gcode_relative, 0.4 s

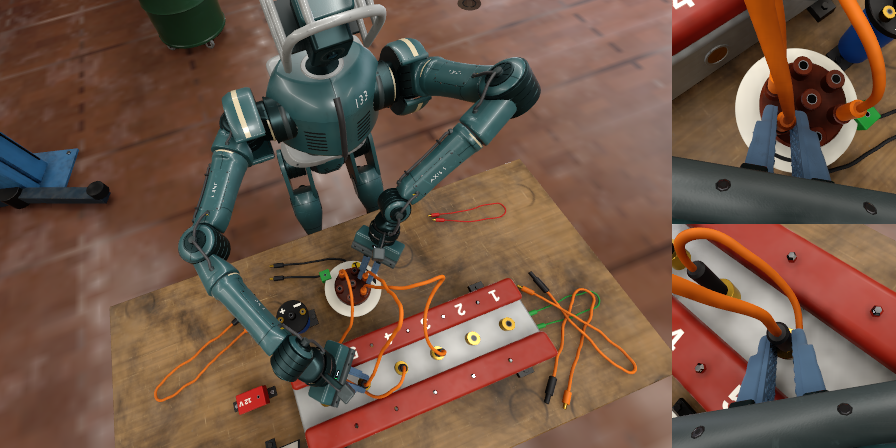R 679 -162 936, 39 49 -78, 77 -64 -2, 15. L 462 -62 942, 37 -45 -81, -77 -64 0, 14. Base. Camera 662 -157 1711, -43 9 -90, 34 94 -7

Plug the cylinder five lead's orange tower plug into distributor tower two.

T1 G91 G1 X0.0 Y0.0 Z0.0 A0.0 B0.0 C0.0 S0.0
T2 G91 G1 X-0.2 Y-0.1 Z-9.5 A0.0 B0.0 C0.0 S0.1
